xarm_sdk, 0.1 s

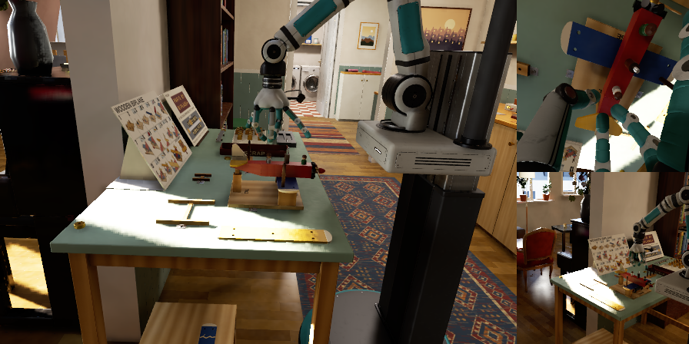R 465 7 188, -1 2 -100, 58 82 1, 22, tips 0 -19 146, 113 -36 129, 11 15 147, -11 15 146, -112 -37 129. Base. Camera 514 1087 455, -1 -94 -34, -100 0 4
arm.set_servo_cartesian([464.9, 6.6, 188.1, 179.2, -1.3, 144.8])
arm.set_gripper_position(117)
arm.move_thumb(0.0, -18.9, 146.2)
arm.move_index(112.8, -36.3, 128.8)
arm.move_middle(11.2, 15.1, 146.7)
arm.move_ring(-11.4, 15.2, 146.3)
arm.move_little(-112.4, -36.7, 128.9)
base.move(0.0, 0.0, 0.0)

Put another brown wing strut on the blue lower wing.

arm.set_servo_cartesian([482.2, -54.1, 187.4, 180.0, -0.7, 142.3])
arm.set_gripper_position(119)
arm.move_thumb(0.0, -19.0, 146.2)
arm.move_index(112.3, -36.3, 129.4)
arm.move_middle(11.5, 15.3, 146.8)
arm.move_ring(-10.8, 14.7, 146.2)
arm.move_little(-112.4, -36.8, 128.8)
base.move(-0.1, 0.2, 0.0)
